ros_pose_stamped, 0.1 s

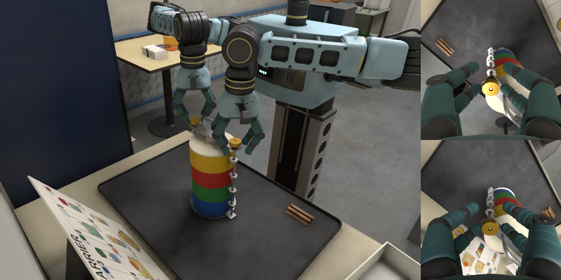R 447 -21 259, 0 1 -100, -77 64 0, 32, tips 18 -24 131, 19 24 131, -19 23 131, -19 -22 130. L 471 151 258, 0 0 -100, 76 -64 0, 32, tips 19 24 131, 19 -24 131, -19 -23 130, -19 23 130. Base. Camera 891 513 629, -57 -61 -55, -73 69 0
right_pose: {position: {x: 0.4470, y: -0.0211, z: 0.2594}, orientation: {x: -0.423, y: 0.906, z: 0.002, w: 0.002}}
right_gripper: {position: 0.0320}
right_thumb: {thumb_x: 0.0181, thumb_y: -0.0241, thumb_z: 0.1310}
right_index: {index_x: 0.0186, index_y: 0.0241, index_z: 0.1312}
right_middle: {middle_x: -0.0186, middle_y: 0.0231, middle_z: 0.1307}
right_ring: {ring_x: -0.0186, ring_y: -0.0223, ring_z: 0.1300}
left_pose: {position: {x: 0.4712, y: 0.1507, z: 0.2579}, orientation: {x: 0.907, y: 0.422, z: -0.001, w: 0.001}}
left_gripper: {position: 0.0322}
left_thumb: {thumb_x: 0.0186, thumb_y: 0.0242, thumb_z: 0.1310}
left_index: {index_x: 0.0186, index_y: -0.0242, index_z: 0.1311}
left_middle: {middle_x: -0.0186, middle_y: -0.0226, middle_z: 0.1299}
left_ring: {ring_x: -0.0186, ring_y: 0.0229, ring_z: 0.1301}
base: {forward: 0.0000, left: 0.0000, turn_left: 0.000}

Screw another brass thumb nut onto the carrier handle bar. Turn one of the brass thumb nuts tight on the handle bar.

right_pose: {position: {x: 0.4588, y: -0.0259, z: 0.2587}, orientation: {x: -0.703, y: 0.711, z: 0.002, w: 0.001}}
right_gripper: {position: 0.0330}
right_thumb: {thumb_x: 0.0181, thumb_y: -0.0244, thumb_z: 0.1310}
right_index: {index_x: 0.0186, index_y: 0.0248, index_z: 0.1312}
right_middle: {middle_x: -0.0186, middle_y: 0.0243, middle_z: 0.1307}
right_ring: {ring_x: -0.0186, ring_y: -0.0243, ring_z: 0.1306}
left_pose: {position: {x: 0.4599, y: 0.1556, z: 0.2583}, orientation: {x: 0.712, y: 0.702, z: -0.001, w: 0.001}}
left_gripper: {position: 0.0332}
left_thumb: {thumb_x: 0.0186, thumb_y: 0.0245, thumb_z: 0.1309}
left_index: {index_x: 0.0186, index_y: -0.0249, index_z: 0.1310}
left_middle: {middle_x: -0.0186, middle_y: -0.0241, middle_z: 0.1306}
left_ring: {ring_x: -0.0186, ring_y: 0.0243, ring_z: 0.1311}
base: {forward: -0.0001, left: 0.0000, turn_left: 0.000}
